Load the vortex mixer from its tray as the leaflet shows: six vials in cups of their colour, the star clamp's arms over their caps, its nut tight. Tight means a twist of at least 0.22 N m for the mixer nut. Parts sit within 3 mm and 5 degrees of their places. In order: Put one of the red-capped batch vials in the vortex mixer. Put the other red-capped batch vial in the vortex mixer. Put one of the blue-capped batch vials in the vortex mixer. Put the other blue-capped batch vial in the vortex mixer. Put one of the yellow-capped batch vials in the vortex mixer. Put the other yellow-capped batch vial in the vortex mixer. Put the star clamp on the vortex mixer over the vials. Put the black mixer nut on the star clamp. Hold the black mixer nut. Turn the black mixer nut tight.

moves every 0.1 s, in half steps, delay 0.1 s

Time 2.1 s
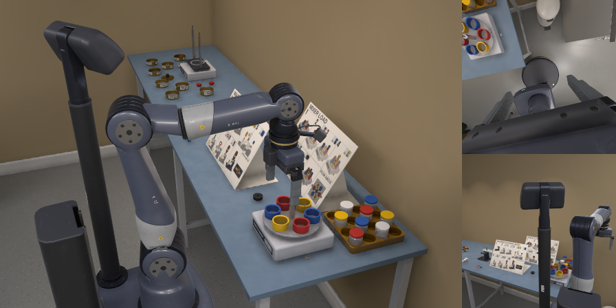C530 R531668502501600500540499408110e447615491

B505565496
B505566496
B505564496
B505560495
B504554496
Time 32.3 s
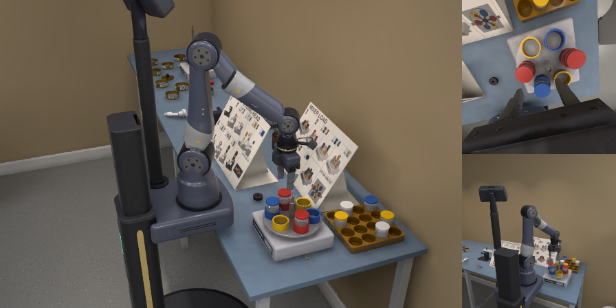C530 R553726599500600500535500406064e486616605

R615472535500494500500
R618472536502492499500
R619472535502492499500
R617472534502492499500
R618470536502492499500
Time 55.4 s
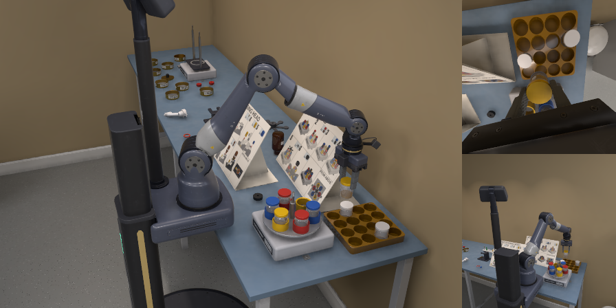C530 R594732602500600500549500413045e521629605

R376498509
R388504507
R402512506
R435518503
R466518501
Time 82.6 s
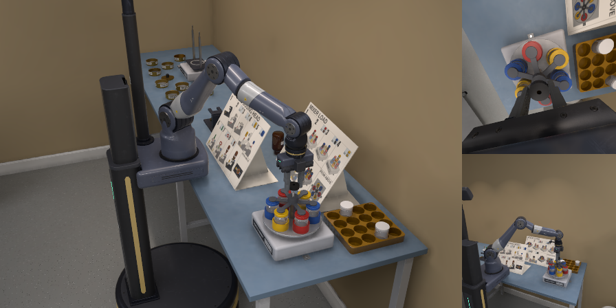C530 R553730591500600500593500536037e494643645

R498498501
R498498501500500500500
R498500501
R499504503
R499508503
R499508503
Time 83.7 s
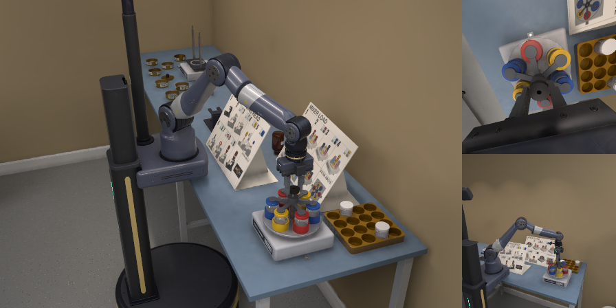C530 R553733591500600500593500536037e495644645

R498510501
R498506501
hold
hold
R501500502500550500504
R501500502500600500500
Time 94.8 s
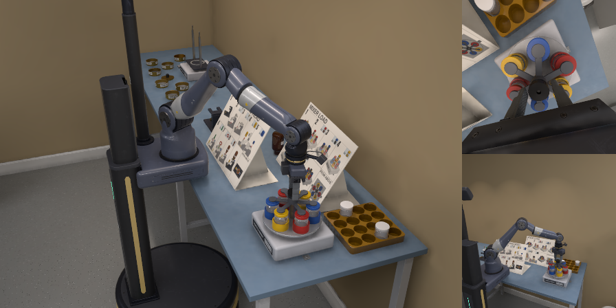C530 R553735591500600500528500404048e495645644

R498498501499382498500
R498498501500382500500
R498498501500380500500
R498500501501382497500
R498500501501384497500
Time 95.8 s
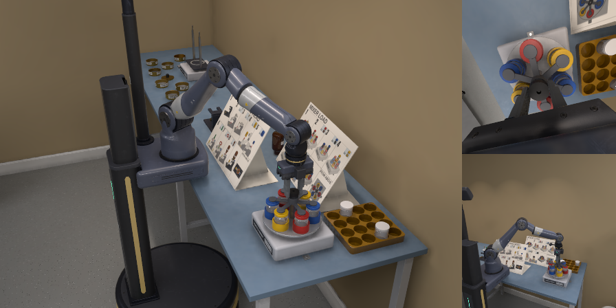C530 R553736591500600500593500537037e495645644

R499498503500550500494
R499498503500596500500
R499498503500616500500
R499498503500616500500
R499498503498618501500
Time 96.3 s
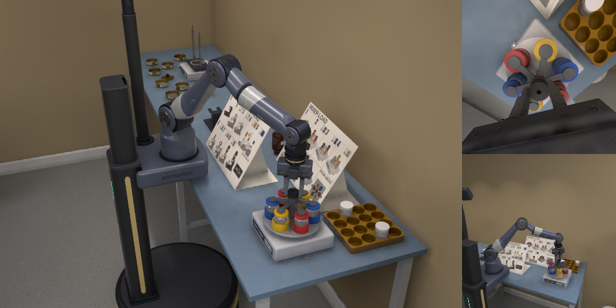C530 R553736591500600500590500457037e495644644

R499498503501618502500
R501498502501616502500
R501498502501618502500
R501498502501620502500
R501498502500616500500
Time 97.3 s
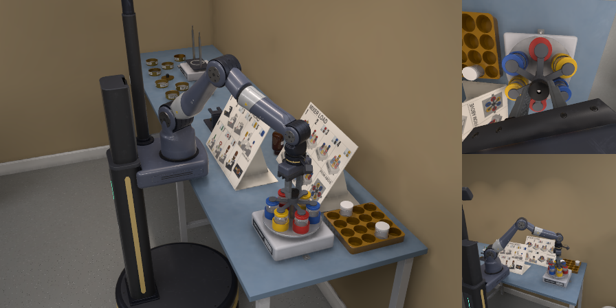C530 R553736591500600500410500456037e495645644

R500498500498618501500
R500498500498620501500
R500498500499618503500
R498498501499616503500
R498498501499620503500
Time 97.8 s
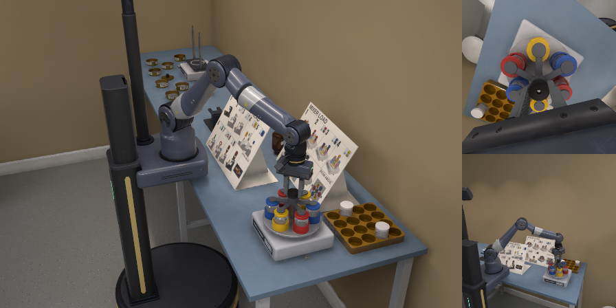C530 R553736591500600500421500561037e495644644

R498498501499620503500
R499498503501618502500
R499498503500616500500
R499498503501610502512
R498498501501570502500
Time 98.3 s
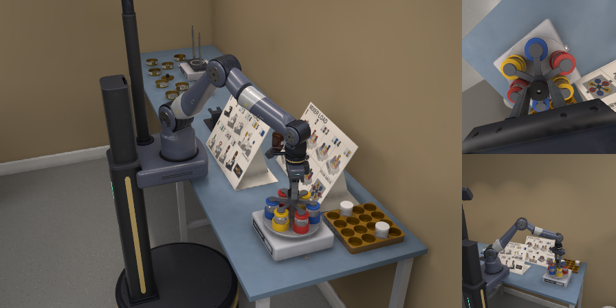C530 R553736591500600500519500598043e495644644

R498498501500522500500
R498498501
R498498501500492500500
R498498501500450500500
R498500501500406500500
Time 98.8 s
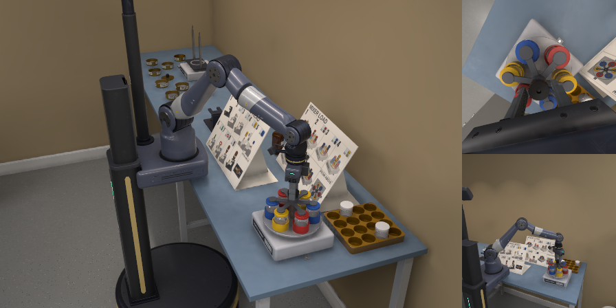C530 R553736591500600500514500599049e495645644

R499500503499384498500
R499498503501380497500
R498498501502382499500
R500498500500384500500
R500498500500382500500
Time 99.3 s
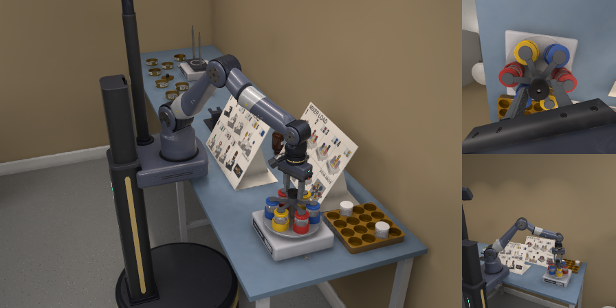C530 R553736591500600500411500546049e495645644

R498498501499384498500
R497500502502384499500
R498498501502384499500
R500498500500384500500
R498498501499384498500
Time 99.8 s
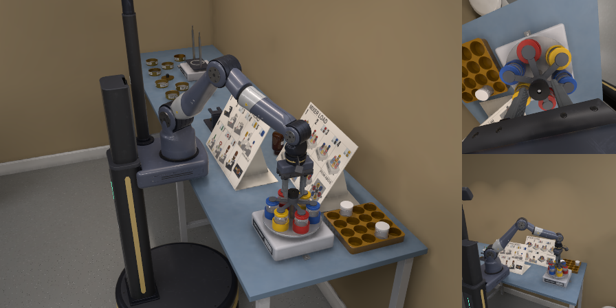C530 R553736591500600500413500451049e495645644

R499500503502380499500
R498500501500380500500
R498498501499382498500
R499498503502382499500
R498498501500382500500
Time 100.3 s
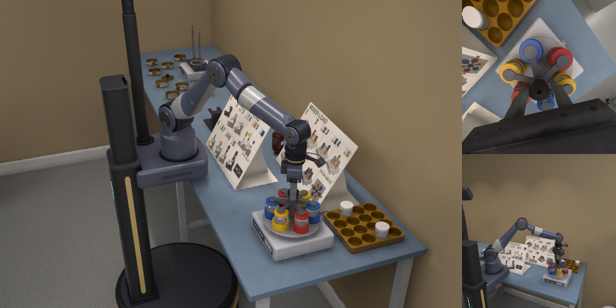C530 R553736591500600500507500400049e495645644

R498500501499382498500
R499498503502384499500
R500498500500382500500
R500498500499380498500
R498500504501384497500
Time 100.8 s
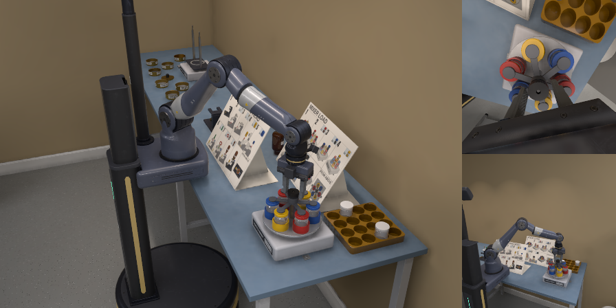C530 R553736591500600500593500463049e495645644

R498500501500382500500
R498500501500388500483
R498498501500430500500
R498498501
hold
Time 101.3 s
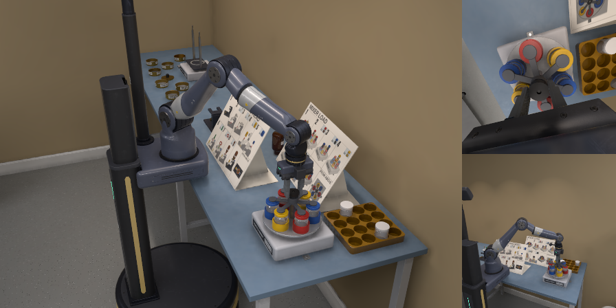C530 R553736591499600500593500537037e495645644

hold
R500498500499500498494
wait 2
R500498500500550500500
R500498500500600500500
R500498500500616500500
R500498500498618501500
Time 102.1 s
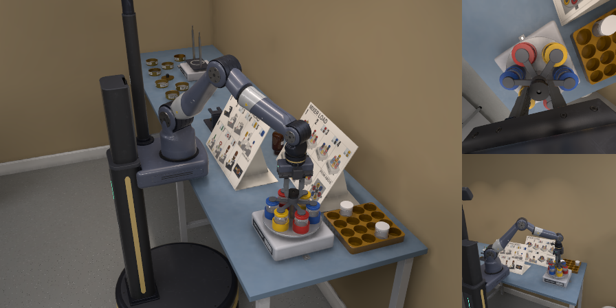C530 R553736591500600500599500490036e495645644

R500498500498618501500
R498498501498620501500
R498498501501618502500
R498498501501618502500
R498498501501616502500
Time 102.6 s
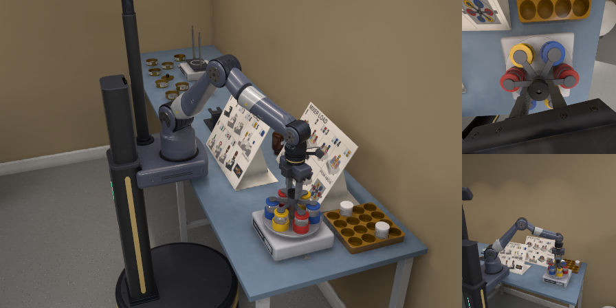C530 R553736591500600500534500406036e495644644

R498498501501618502500
R498498501501618502500
R499498503501620502500
R499498503500616500500
R499498503500618500500
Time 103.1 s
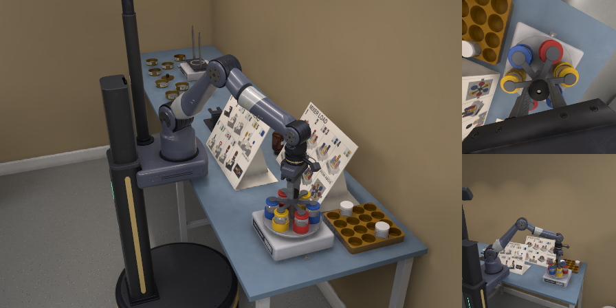C530 R553736591500600500430500429036e495644644

R498498501498618501500
R498498501499618503500
R498498501499618503500
R499498503499620503500
R499498503499616503500
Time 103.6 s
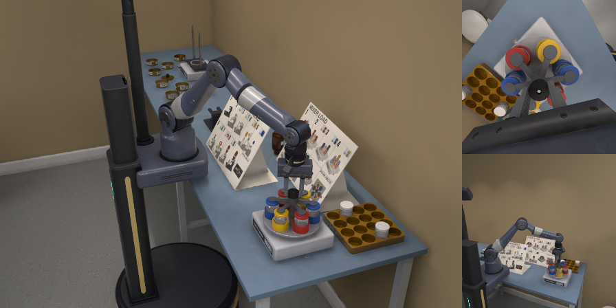C530 R553736591500600500406500533036e495644644

R499498503499614503500
R501498502501616502500
R501498502500618500500
R501498502500620500500
R501498502500610500512
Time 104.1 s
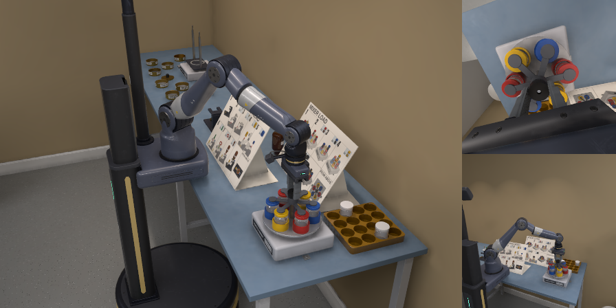C530 R553736591500600500487500599036e495644644

R501498502501570502500
hold
R498498501500504500500
R497498502500492500500
R497498502500450500500
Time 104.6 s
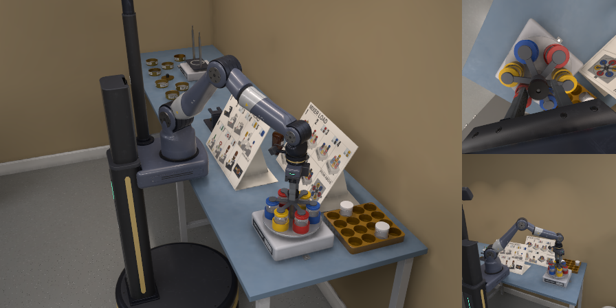C530 R554736591500600500528500596048e495645644

R498500501499406498500
R498500501499386498500
R498498501500384500500
R500498500500384500500
R500498500502384499500
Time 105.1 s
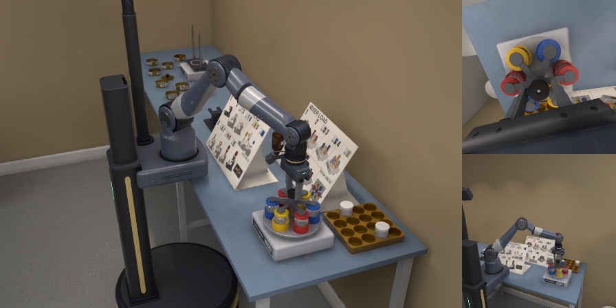C530 R553736591500600500440500580048e495645644

R498498501502384499500
R498500501502382499500
R499500503499384498500
R498498501499382498500
R498498501500380500500
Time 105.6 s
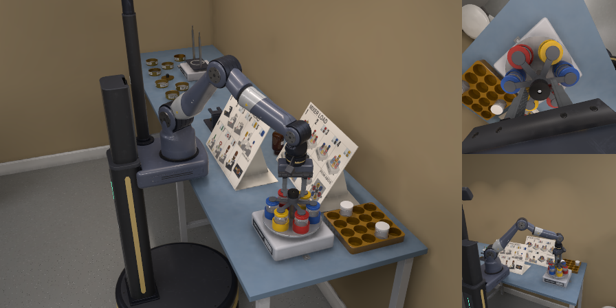C530 R553736591500600500402500481048e495644644

R498498501500384500500
R499498503502382499500
R499498503502382499500
R498500501500380500500
R498500501499382498500
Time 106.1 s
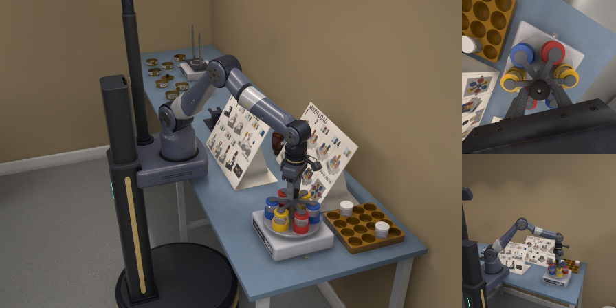C530 R553736591500600500474500403048e495645644

R498498501501384497500
R498498501500382500500
R498498501500380500500
R499498503500382500500
R498498501499382498500
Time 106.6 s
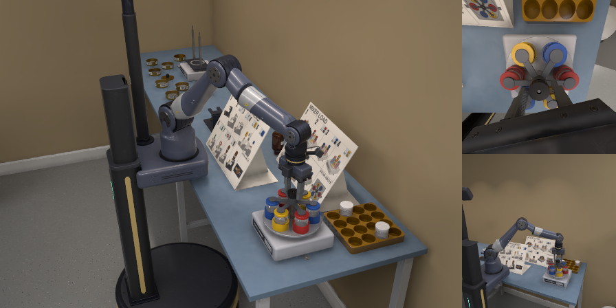C530 R553736591500600500575500434048e495645644

R498498501501382497500
R500500500502382499500
R500500500500390500483
R498500501500432500500
hold
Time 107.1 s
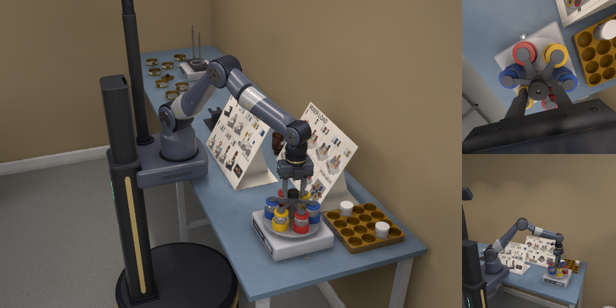C530 R553736591500600500595500532040e495645644

hold
R499500503499508498500
R499500503499546498500
R499500503500588500500
R499500503500610500500
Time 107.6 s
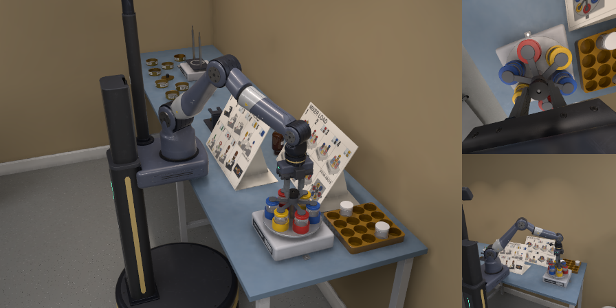C530 R553736591500600500599500513036e495644644

R499500503500610500500
R499500503501610502500
R499500503501610502500
R501500502501612502500
R501500502501612502500
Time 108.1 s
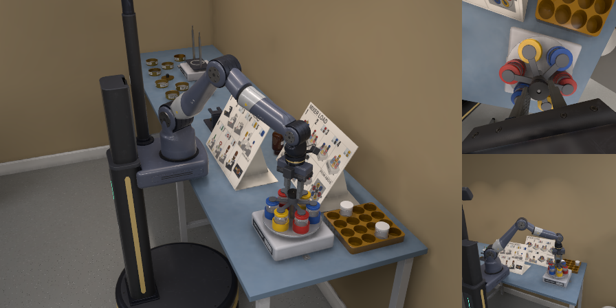C530 R553736591500600500561500421036e495644644

R501500502501612502500
R501500502501610502500
R501500502500612500500
R501500502500610500500
R501500502500610500500
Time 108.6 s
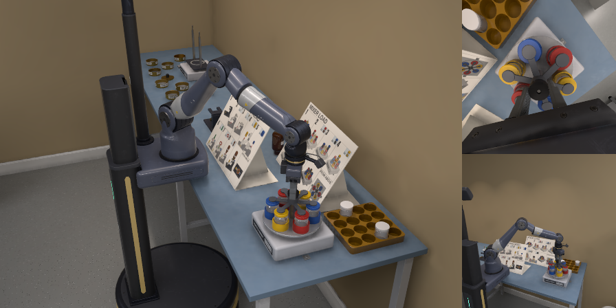C530 R553736591500600500461500408036e495645644

R501500502500610500500
R500500500500612500500
R500500500499612503500
R500500500499612503500
R500500500498610501500
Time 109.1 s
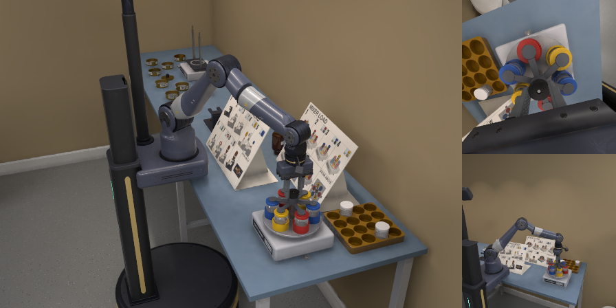C530 R553736591500600500401500490036e495645644

R500498500498608501500
R500498500498612501500
R500498500498612501500
R498498501500610500500
R498498501500612500500
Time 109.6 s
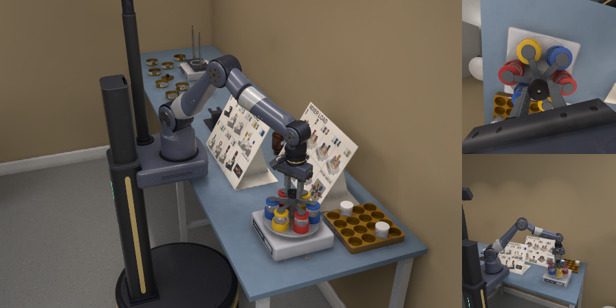C530 R553736591500600500441500581036e495645644

R498498501501610502500
R498498501499614503500
R498498501498608501500
R501498502500566500500
hold
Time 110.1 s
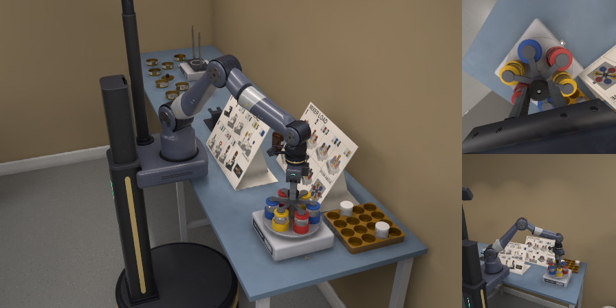C530 R553736591500600500534500594037e495645644

R498500501500504500494
hold
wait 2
R498498501500502500524
hold
hold
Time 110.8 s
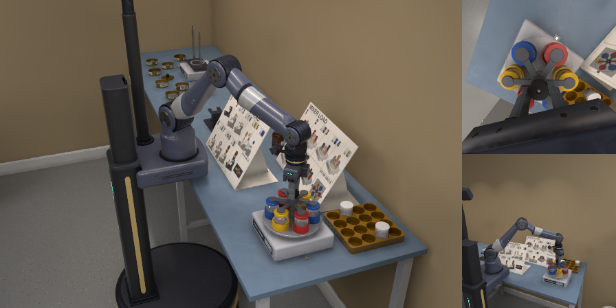C530 R553736591500600500539500592045e495645644

hold
hold
hold
R499492503
R499482503
R498464501
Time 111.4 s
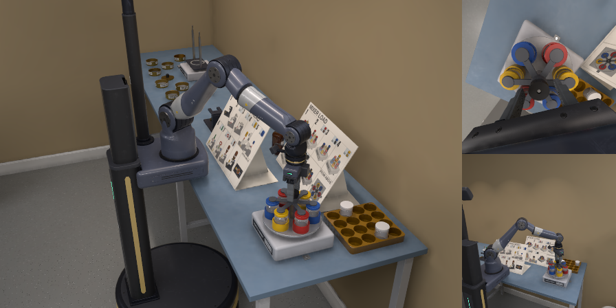C530 R553735591500600500539500592060e495644644

R498442501
R498426501
R498422501
R498436501
R499456503
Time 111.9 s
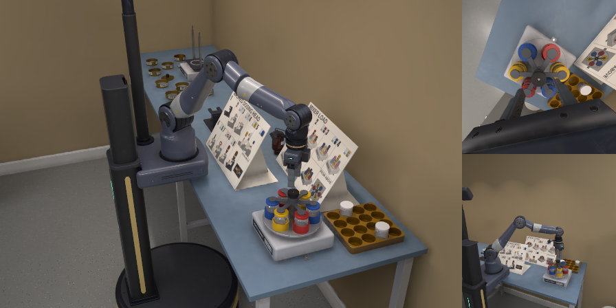C530 R553718591500600500539500592060e492640647

R499474503
R498490501
hold
hold
hold
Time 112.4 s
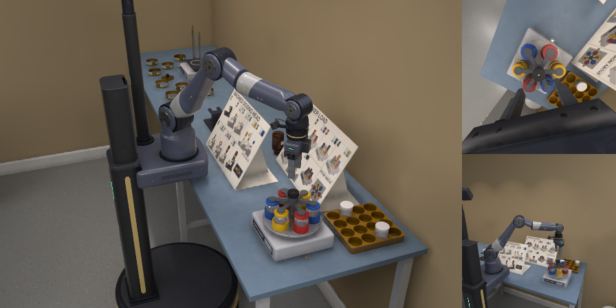C530 R553714591500600500539500592060e491639648

hold
hold
hold
hold
hold
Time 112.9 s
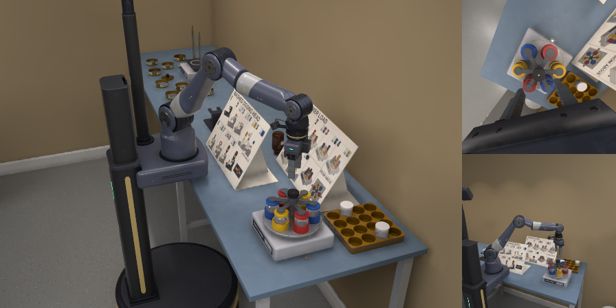C530 R553714591500600500539500592060e491639648

hold
hold
hold
hold
hold
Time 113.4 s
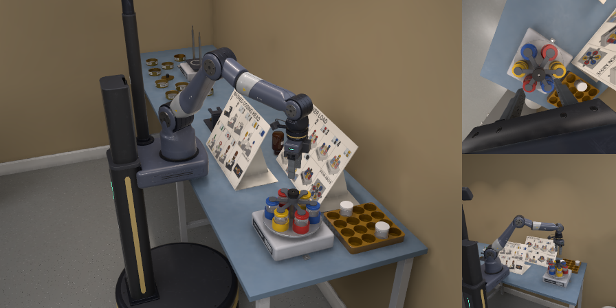C530 R553714591500600500539500592060e491639648

done
